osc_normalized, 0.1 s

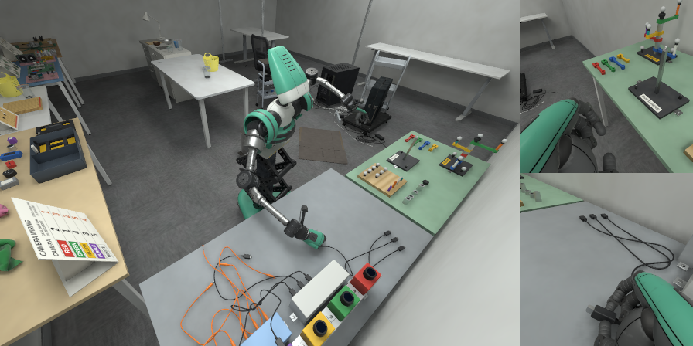R 562 -398 800, -12 49 -86, 97 23 -1, 0, tips 18 34 106, 19 55 108, 7 45 63, -10 43 56, -22 42 51. L 440 470 991, 44 -20 -88, -42 -91 -1, 14, tips 17 -27 107, 17 -68 108, 6 -43 74, -10 -40 66, -21 -39 59. Base. Camera 678 -1036 1748, -44 59 -68, 79 61 2

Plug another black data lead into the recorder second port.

[0.033, 0.109, 0.006, 0.000, 0.000, 0.076, 0.99, 0.000, 0.000, 0.000, 0.000, 0.000, 0.000, 0.000, 0.000, 0.000, 0.000, 0.000, 0.000, 0.000, 0.000, 0.000, 0.000, 0.000, 0.000, 0.000, 0.000, 0.000, 0.72, 0.000, 0.000, 0.000, 0.000, 0.000, 0.000, 0.000, 0.000, 0.000, 0.000, 0.000, 0.000, 0.000, 0.000, 0.000, 0.000, 0.000, 0.000]
